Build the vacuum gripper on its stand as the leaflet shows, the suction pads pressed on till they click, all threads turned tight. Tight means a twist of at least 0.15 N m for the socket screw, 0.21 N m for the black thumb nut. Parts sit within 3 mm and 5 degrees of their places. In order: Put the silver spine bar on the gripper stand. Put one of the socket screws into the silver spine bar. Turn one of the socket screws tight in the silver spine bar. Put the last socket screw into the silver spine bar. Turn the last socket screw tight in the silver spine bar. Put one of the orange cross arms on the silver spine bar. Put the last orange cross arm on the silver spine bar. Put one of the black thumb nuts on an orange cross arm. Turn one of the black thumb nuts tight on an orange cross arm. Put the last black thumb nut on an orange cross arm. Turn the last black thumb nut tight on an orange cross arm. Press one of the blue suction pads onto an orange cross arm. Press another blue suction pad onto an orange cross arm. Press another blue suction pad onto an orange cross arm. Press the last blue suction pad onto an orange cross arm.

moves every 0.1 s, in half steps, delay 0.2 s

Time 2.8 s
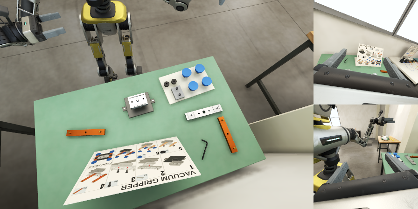C571 R408615378589507545546481413110e332658401 L543582369489507401401490510110e541643454

hold
R498494498503504510500
R497486494507508525500
R494482485511516544500
R491482475515526556500
R486484468517536562500
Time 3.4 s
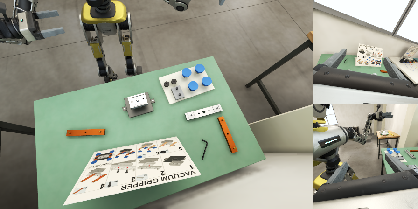C571 R408613376589517542544490411110e330654399 L543582369489507401401490510110e541643454

R482488464515544560500
R480492463513550556500
R481494461512554552500
R479494461509560545500
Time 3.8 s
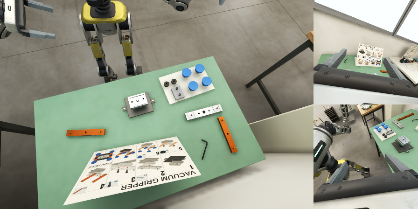C571 R405610370584549524520514403110e321635390 L543582369489507401401490510110e541643454

R479494459503566541500
R477492459500568534500
R475490457497570528500
R473492454491572521500
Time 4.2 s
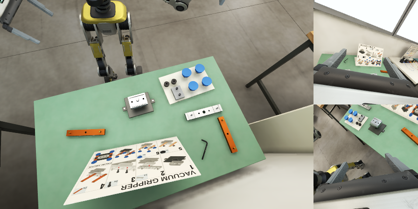C571 R400609361562578490462518409110e318618386 L543582369489507401401490510110e541643454

R474490452486570516500e505454493
R477494459485556510500e500460500
R482502470489538505500
R488506480494520501500
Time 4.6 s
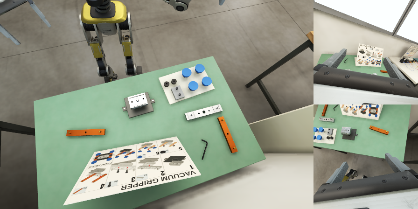C571 R394607350535583457420503440110e319607384 L543582369489507401401490510110e541643454

hold
hold
hold
B500500504
B500500515
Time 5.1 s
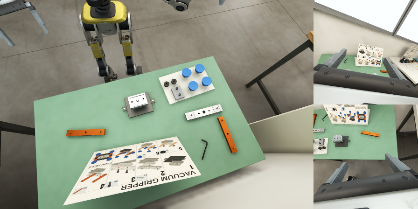C571 R392608347528582450413500451110e319605384 L543582369489507401401490510110e541643454

B500500530
R502500500 L502500502 B500500543
B500500554
R502500500 L502500502 B500500563
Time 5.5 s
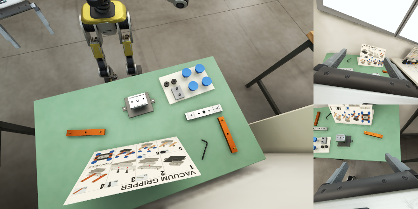C571 R399608345531582452416500446110e322605380 L548582377495507400401490504110e542643460

B500500569
R502500500 B500500571
B500500570
L500500500 B500500565
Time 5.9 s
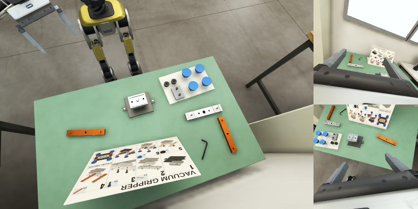C571 R422608343540582459428500430110e339605363 L562582404515507401402490485110e539643482

B500500558
B500500548
B500500535
R498500500 L498500498 B500500520
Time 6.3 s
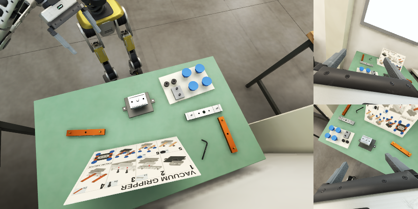C571 R444608346547582468443500418110e360605348 L570582432533507406406490466110e532644506

L498500496 B502500507
R496500498 B510500500
B523500499
R502502496 B537500500
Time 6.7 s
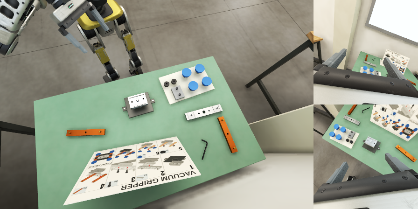C571 R450607347549582470448500415110e368605344 L571582440538507408408490461110e529643513

B549500500
L502502496 B556500500
B559500500
B558500501
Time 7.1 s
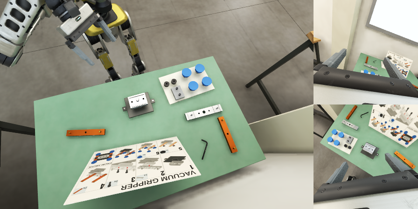C571 R459607332549582470447500415110e376605332 L581582425538507408408490461110e537643501

B553500501
B544500500
B532500499
B519500500
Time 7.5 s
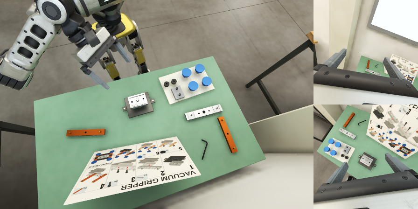C571 R474608311549582470448500415110e390605311 L595583404538507408408490461110e551643480

B506500498
B499500488
B498500473
R498500498 L498500498 B500500458
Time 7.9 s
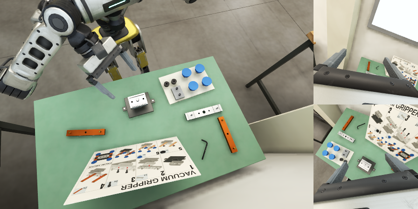C571 R477608305549582470447500415110e395605303 L599582397538507408408490462110e557643471

L501500494 B501500446
R498500500 L500500496 B501500438
B500500432
R498500500500502500500 L498500500 B500500430
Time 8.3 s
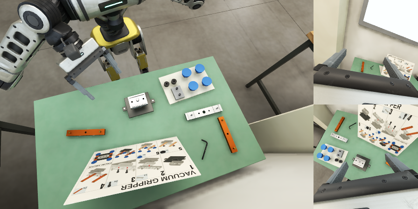C571 R464608303545582464438500422110e381605310 L595582380527507404404490473110e562643459

B500500432
B500500439
B500500448
B500500460
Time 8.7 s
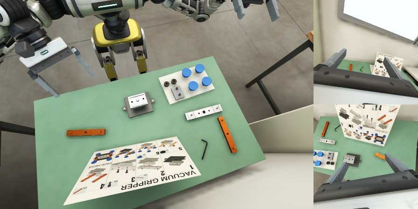C571 R436608303535582455421500439110e360605327 L582582347504507400401490495110e568643434

R502500500 L502500502 B500500475
B500500490
R504500500500498500500 L504500502
hold
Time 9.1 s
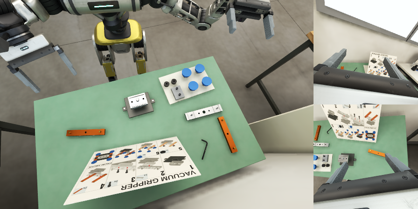C571 R424608305530582451415500448110e350605339 L574582333493507400401490506110e569643419

hold
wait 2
L500502498
L499504494502502500500
L497510488504504498500
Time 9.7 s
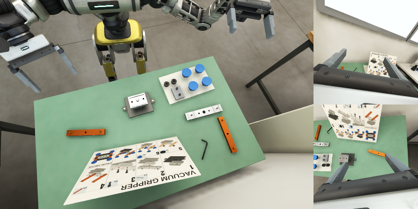C571 R425608305531582451415500447110e350605339 L574582333493507400401490506110e569643418

L498514482504506498500e499502488
L497520477506506497500e500504482
L493526471508508497500e500504482
L490530465508510497500e502500484
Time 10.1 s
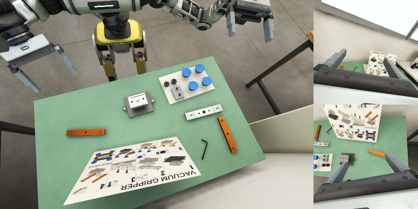C571 R424607305531582451415500447110e349605339 L574584331491509401401491509110e569643417

L489534460509512495500e502498482
L487540456511514493500e501498478
L481546453513516492500e501496474
L478552451515518490500e501496472
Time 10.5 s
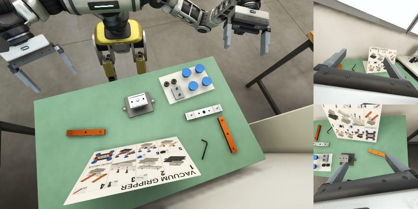C571 R424608305531582451415500447110e350605339 L572591323484516403401493515110e570643413

L474556449515520490500e502496470
L472558448516522488500e502494468
L468562450516522486500e502492468
L466566452516524486500e500490468
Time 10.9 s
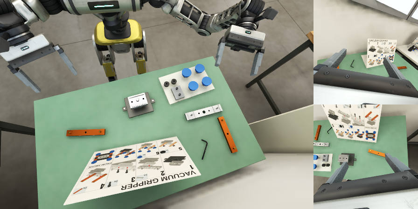C571 R424608305531582451415500447110e349605339 L567602312472528408404498528110e570642407

L463572453518524484500e500488468
L465574457518524482500e500488466
L466576462516526482500e502486468
L468578468516526482500e502482468
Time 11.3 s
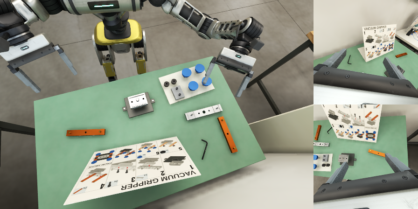C571 R425607305531582451415500447110e349605339 L559617301460543419411503546110e570640400

L471578474517526480500e500482470
L474578481517526478500e500480470
L482578486519526478500e502476470
L489576491519526478500e501476472
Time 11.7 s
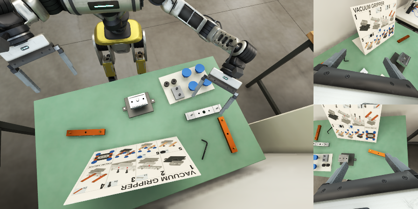C571 R425607305531582451415500447110e350605339 L552634294453559435423509563110e570637393

L496572498517524478500e501476474
L503568504517522478500e501478478
L511564509517522478500e500476480
L517560510515522480500e500476482
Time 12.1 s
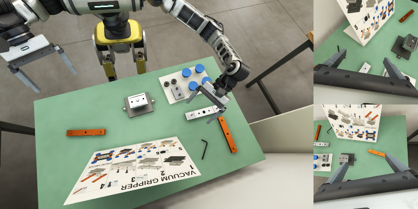C571 R424608305531582451415500447110e350605339 L549651292453575453439511579110e570631386

L523554513515520480500e500476484
L528548518514516482500e500482486
L532540520514514482500e500482486
L534536520514514484500e499480488
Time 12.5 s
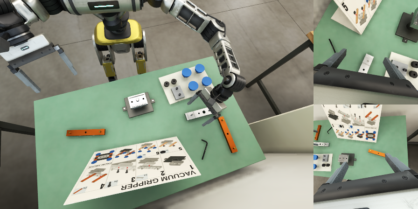C571 R425608305531582451415500447110e350605339 L553664294460587470455510589110e570626382

L534530518512512485500e500482486
L532524518512512487500e499484492
L532520518510510487500e501482492
L530516516507508489500e502482496
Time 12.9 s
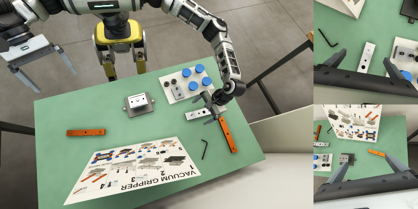C571 R424608305531582451415500447110e349605339 L560672298469593483466505594110e570622379

L526512515507506491500
L521508513507504493500
L515506508
L509504505502502498500
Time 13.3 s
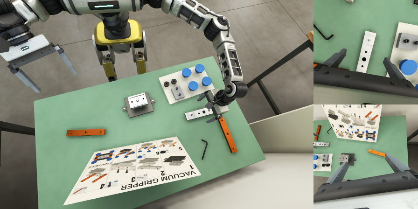C571 R424608305531582451415500447110e350605339 L567676302476597491472502596110e570619378

L506502503502502498500
hold
hold
hold
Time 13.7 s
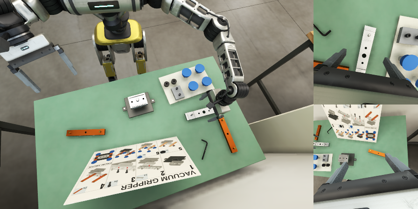C571 R424608305531582451415500447110e350605339 L569677303478597494474500597110e570619378

L504520500500500500468
L508540501500500500460
L508546503500500500461
L506542501
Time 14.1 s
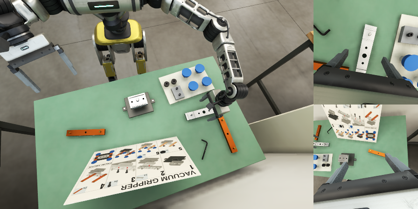C571 R424608305531582451415500447110e350605339 L570680303478597494474500597083e569620377

L502536500
L500528500
L500516500
hold
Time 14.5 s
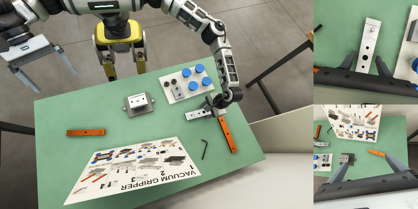C571 R424608305531582451415500447110e350605339 L571689304478597494474500597060e568623376

hold
L500498500500500500460
L500498500500498500460
L500500500500500500460
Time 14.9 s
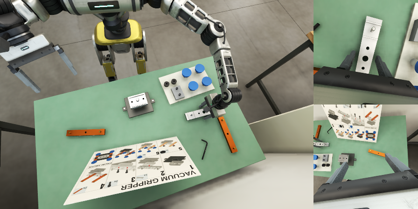C571 R424608305531582451415500447110e350605339 L571690304478597494474500597059e568624376

L500500500498500500490
L500500500498500500490
L500500500500500500490
hold
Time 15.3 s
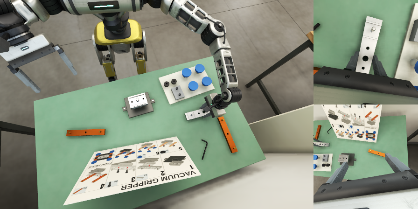C571 R424608305531582451415500447110e350605339 L571690304478597494474501596040e568624377

hold
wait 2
L496474500e507480507
L488448501e512470514
L459434505e516474520
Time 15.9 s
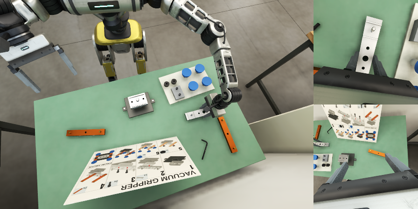C571 R424608305531582451415500447110e350605339 L571690304478597494474500596040e568624376

L426434509
L406444509500498500500
L398458510
L394468511
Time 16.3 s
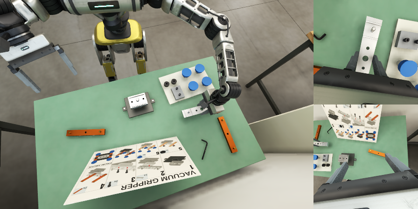C571 R425608305531582451415500447110e350605339 L562678305479597494474500596040e571618380

L392470511
L390472511
L392474511500498502500
L394474511
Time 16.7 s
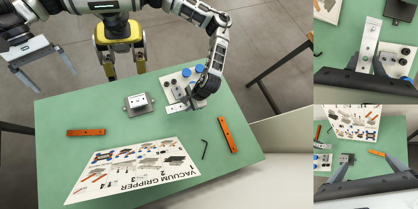C571 R425608305531582451415500447110e350605339 L539670307479598493472501596040e571617380

L392472511
L392472511500500500500
L392474513
L392478513
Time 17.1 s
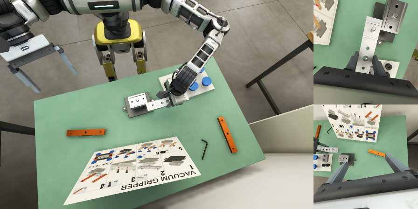C571 R425608305531582451415500447110e350605339 L518666310478597493471501596040e568618373

L396484512e456496446
L404498511500498500500e454498450
L418510508
L453522506
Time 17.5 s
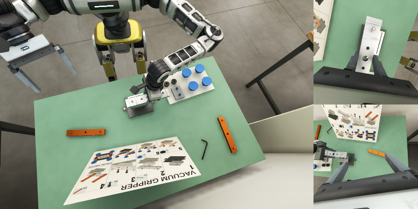C571 R424608305531582451415500447110e350605339 L491661313479597493471501596040e559618362

L486526502
L500514500
hold
hold
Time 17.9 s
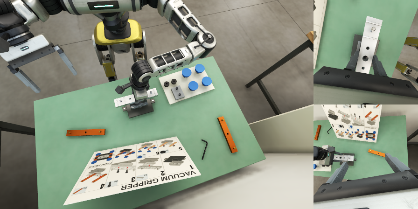C571 R424608305531582451415500447110e349605339 L480665314479597493470501595040e552620356

L502498500
L504500500502502500500
L506502501
L504504500
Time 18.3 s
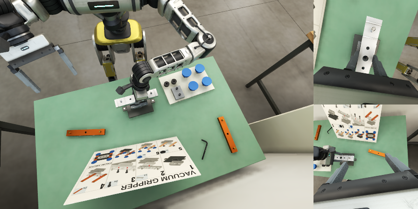C571 R425608305531582451415500447110e349605339 L480666314479597493471501596040e553620357

L502506500
L500508500
L500508500
L500506500
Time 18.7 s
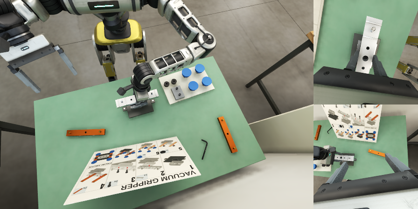C571 R424608305531582451415500447110e349605339 L481667314479597494471500596040e553621357

L500506500
L500508500
L500508500
L500506500
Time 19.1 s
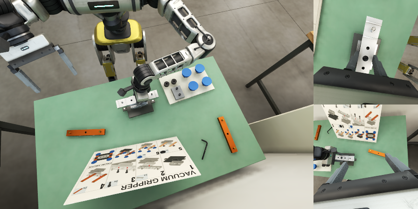C571 R424608305531582451415500447110e349605339 L481669314479597494471500596040e553622357

L500508500
L500508500
L502508500
hold
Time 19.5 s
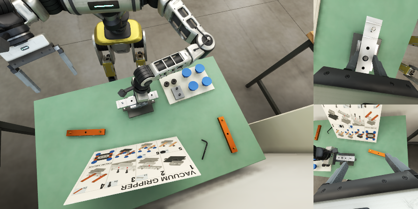C571 R424608305531582451415500447110e349605339 L481671314478597494471500596040e553623357

L500498500
hold
hold
hold
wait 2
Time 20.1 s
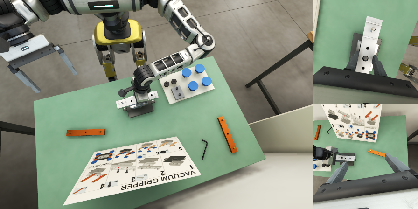C571 R424608305531582451415500447110e349605339 L481671314478597494471500596040e553623357

L502498500
hold
hold
L502502500
L502504502
hold
hold
L500498500
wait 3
L500500500500500500516
hold
hold
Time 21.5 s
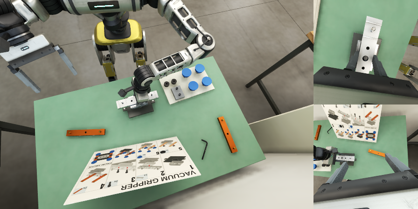C571 R424608305531582451415500447110e349605339 L481671314478597494471500596040e553623358

hold
L502492500500498500500
L502474502502490498500
L509454505506474499496
L525438511512448499500
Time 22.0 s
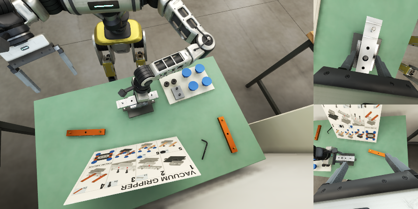C571 R424608305531582451415500447110e349605339 L481670314478597493471500596056e553622358

L542438517516428498497
L555454525518420498500
L563474528518416498497
L565490526516416498500
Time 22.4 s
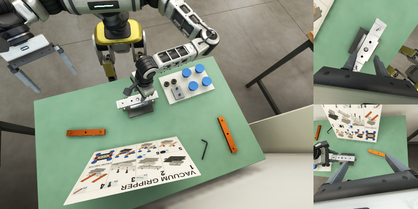C571 R424608305531582451415500447110e349605339 L485660316481598494445495583048e556617359

L563498526515416496496
L561504528515416496500
L561508526513416495497
L561508526511416495500
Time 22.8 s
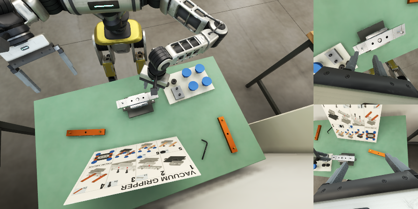C571 R425608305531582451415500447110e349605339 L501655322487599496404488525041e564615368

L561508526511416495497
L561512526509416495500e526490550
L561516526509414495497e524490551
L563520526507414495500e522496553
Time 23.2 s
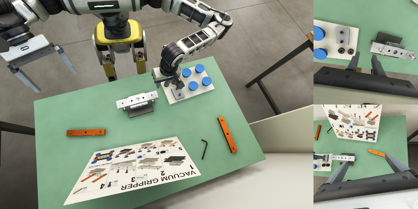C571 R424608305531582451415500447110e349605339 L514657328492600498408492461035e571614378

L563530528505416495496e518498553
L559544527505418495500e516502552
L552550522505426495500e511502542
L533550514503448494500
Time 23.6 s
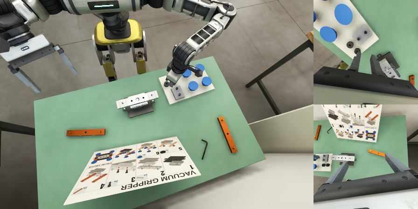C571 R424608305531582451415500447110e349605339 L528661334497600499451497413028e576613390

L514540504500470496500
L504520500
L500504500500498500500
hold
